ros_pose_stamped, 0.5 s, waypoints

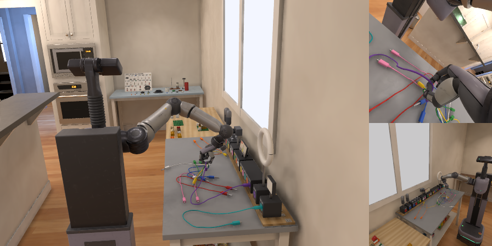R 163 -489 937, 0 0 -100, 27 96 0, 0, tips 14 35 90, 16 42 91, 5 38 53, -8 36 47. Base. Camera -1206 -336 1582, 96 -3 -29, -5 -100 -4
pose: {position: {x: 0.1630, y: -0.4889, z: 0.9375}, orientation: {x: 0.134, y: 0.991, z: 0.000, w: 0.001}}
gripper: {position: 0.0000}
thumb: {thumb_x: 0.0141, thumb_y: 0.0354, thumb_z: 0.0897}
index: {index_x: 0.0162, index_y: 0.0416, index_z: 0.0912}
middle: {middle_x: 0.0052, middle_y: 0.0383, middle_z: 0.0525}
ring: {ring_x: -0.0082, ring_y: 0.0362, ring_z: 0.0469}
base: {forward: 0.0000, left: 0.0000, turn_left: 0.000}

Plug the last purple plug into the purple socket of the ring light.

pose: {position: {x: 0.1252, y: -0.4932, z: 0.9441}, orientation: {x: 0.267, y: 0.964, z: 0.003, w: -0.001}}
thumb: {thumb_x: 0.0167, thumb_y: 0.0480, thumb_z: 0.0820}
index: {index_x: 0.0191, index_y: 0.0300, index_z: 0.0824}
middle: {middle_x: 0.0052, middle_y: 0.0383, middle_z: 0.0524}
ring: {ring_x: -0.0081, ring_y: 0.0354, ring_z: 0.0484}
base: {forward: 0.0004, left: 0.0000, turn_left: 0.000}
